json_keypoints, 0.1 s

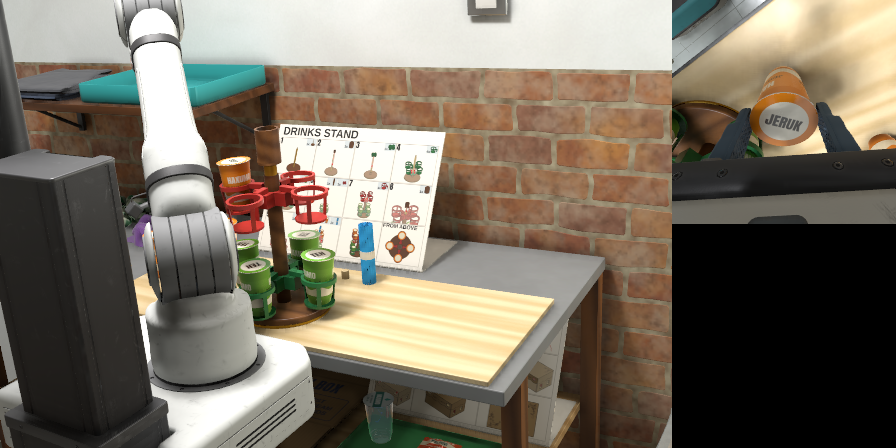R 450 370 101, 13 -7 -99, 41 91 -1, 64. Camera -749 -794 714, 78 54 -32, 54 -84 -8
{"arm": {"points": [433.9, 378.1, 219.3, 432.8, 332.0, 100.9, 466.7, 408.4, 100.3]}}

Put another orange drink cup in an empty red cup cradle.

{"arm": {"points": [432.9, 377.1, 252.6, 432.3, 332.2, 134.1, 465.2, 406.4, 133.6]}}
